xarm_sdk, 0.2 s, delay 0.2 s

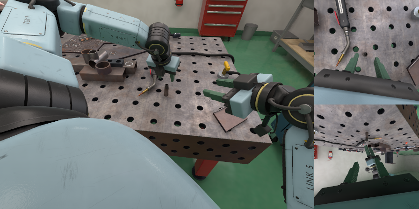R 400 210 214, 12 89 -43, -97 2 -22, 46. L 418 436 120, 39 19 -90, 45 -89 0, 46. Camera 71 63 478, 43 54 -72, 78 -62 0
right.set_servo_cartesian([400.0, 210.5, 214.2, -152.5, 60.8, -66.8])
right.set_gripper_position(358)
left.set_servo_cartesian([417.9, 436.3, 119.8, -179.9, -25.6, 26.5])
left.set_gripper_position(354)

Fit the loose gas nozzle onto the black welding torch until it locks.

right.set_servo_cartesian([400.0, 210.3, 214.2, -152.4, 60.8, -66.6])
left.set_servo_cartesian([420.3, 437.7, 109.8, -179.9, -25.6, 26.4])
